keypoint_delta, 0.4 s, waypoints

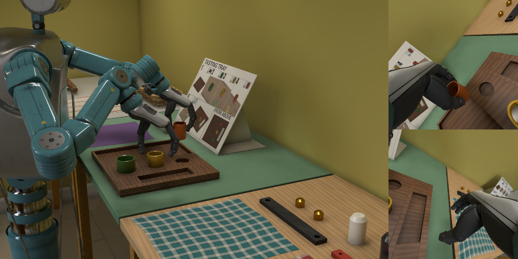R -111 470 1329, 0 100 1, 99 0 -15, 66, tips 15 6 124, 21 87 125, 4 88 126. L -52 482 1580, 0 100 1, -99 0 -16, 34, tips 15 -18 125, 21 -68 125, 4 -67 125. Base. Camera 1400, -1 30 96, 100 2 0

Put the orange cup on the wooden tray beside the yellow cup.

R500500500495500502504501501t500499500i500500500m500500500 L506538448513500502486500496t501481496i499511497m501508497 B500500500
